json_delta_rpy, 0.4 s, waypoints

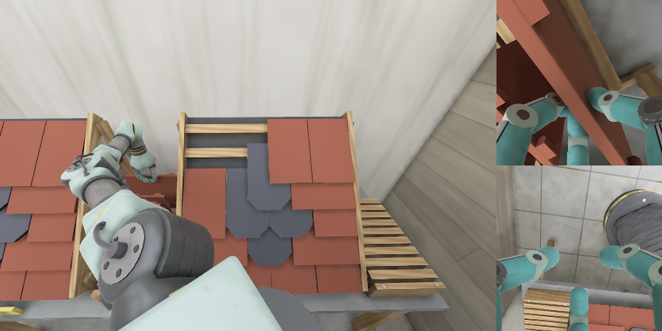R 299 -494 1284, 0 0 -100, -56 83 0, 41, tips 0 -29 147, 25 14 147, -25 14 147. L 44 823 997, 0 0 -100, 55 83 0, 5, tips 0 17 146, 4 -5 145, -6 -5 143. Base. Head 56 38. Camera 71 77 1548, 45 65 -62, 82 -57 0

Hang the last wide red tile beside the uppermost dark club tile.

{"right": {"position": {"x": -0.2, "y": -1.4, "z": -0.7}, "rotation": {"roll": 0.1, "pitch": 0.0, "yaw": 0.0}, "index": {"index_x": 0.4, "index_y": 0.0, "index_z": 0.1}, "middle": {"middle_x": -0.7, "middle_y": 0.5, "middle_z": -0.2}}, "left": {"position": {"x": -0.8, "y": -0.9, "z": 173.8}, "rotation": {"roll": 0.2, "pitch": 0.0, "yaw": 0.0}, "grip": 0.17, "thumb": {"thumb_x": 0.0, "thumb_y": -26.8, "thumb_z": -16.5}, "index": {"index_x": -28.9, "index_y": 19.1, "index_z": -28.0}, "middle": {"middle_x": 25.3, "middle_y": 16.8, "middle_z": -23.2}}, "head": {"pan": -0.1, "tilt": 0.0}}
